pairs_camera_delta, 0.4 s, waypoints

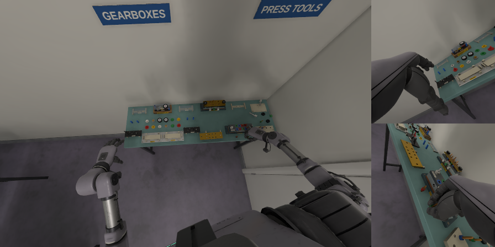R 447 101 915, -2 34 94, -70 -68 23, 3, tips 15 36 124, 21 53 125, 5 55 125, -12 42 57, -27 39 52. L -354 154 693, 1 14 99, 10 98 -14, 96, tips 15 12 123, 26 -105 124, 5 -106 125, -16 -106 122, -40 -102 103. Base. Camera 933, 0 -36 -93

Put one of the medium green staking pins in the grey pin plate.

R: position x=-18 y=-56 z=-23 rotation rx=+0.0 ry=-5.1 rz=-13.3 grip=-3 thumb thumb_x=+1 thumb_y=+10 thumb_z=-3 index index_x=+0 index_y=-5 index_z=-2 middle middle_x=+0 middle_y=-5 middle_z=-2 ring ring_x=+0 ring_y=+1 ring_z=-1 little little_x=+0 little_y=+1 little_z=-1 | L: position x=+0 y=+0 z=+0 | base forward=+0 left=+0 turn_left=+0.0
